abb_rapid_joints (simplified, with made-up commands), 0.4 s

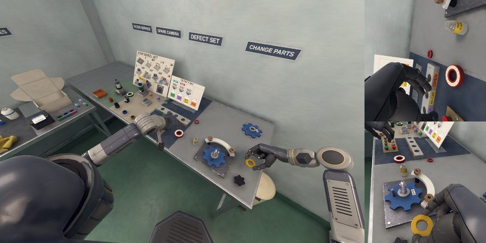R joints 68 41 -63 97 81 -89 -11, 426 -189 1001, -31 42 -85, 81 59 0, 22, tips 15 20 124, 15 69 126, 6 45 62, -10 43 56, -22 42 51. L joints 71 52 -90 113 31 -61 -19, 513 236 990, 42 38 -82, -67 74 0, 35, tips 15 -22 125, 24 -72 125, 7 -72 125, -10 -40 66, -21 -39 60. Torso joints 650. Base. Camera 109 24 1511, 65 21 -73, 31 -95 0
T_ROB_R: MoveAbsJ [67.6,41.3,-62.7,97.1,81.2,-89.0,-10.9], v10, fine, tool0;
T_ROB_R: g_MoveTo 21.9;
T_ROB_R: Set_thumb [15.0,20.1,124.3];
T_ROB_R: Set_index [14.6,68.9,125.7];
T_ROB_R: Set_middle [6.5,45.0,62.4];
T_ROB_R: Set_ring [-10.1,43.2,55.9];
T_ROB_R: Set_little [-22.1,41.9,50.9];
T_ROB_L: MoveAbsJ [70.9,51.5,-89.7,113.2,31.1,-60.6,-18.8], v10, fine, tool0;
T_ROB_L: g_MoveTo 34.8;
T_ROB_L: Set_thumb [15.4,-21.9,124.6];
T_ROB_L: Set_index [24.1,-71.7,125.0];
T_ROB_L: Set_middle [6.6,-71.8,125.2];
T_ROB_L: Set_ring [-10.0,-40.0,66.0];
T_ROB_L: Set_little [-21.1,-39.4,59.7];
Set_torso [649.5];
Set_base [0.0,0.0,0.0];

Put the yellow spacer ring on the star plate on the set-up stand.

T_ROB_R: MoveAbsJ [55.0,40.8,-64.6,101.9,69.0,-77.1,10.1], v300, fine, tool0;
T_ROB_R: g_MoveTo 6.9;
T_ROB_R: Set_thumb [16.0,33.1,121.7];
T_ROB_R: Set_index [16.6,55.9,122.2];
T_ROB_R: Set_middle [6.5,45.1,62.3];
T_ROB_R: Set_ring [-10.2,42.8,55.8];
T_ROB_R: Set_little [-21.5,41.1,50.7];
T_ROB_L: Set_thumb [15.3,-22.0,124.6];
T_ROB_L: Set_middle [6.6,-71.9,125.2];
T_ROB_L: Set_ring [-10.1,-39.5,65.2];
T_ROB_L: Set_little [-20.8,-39.4,59.9];
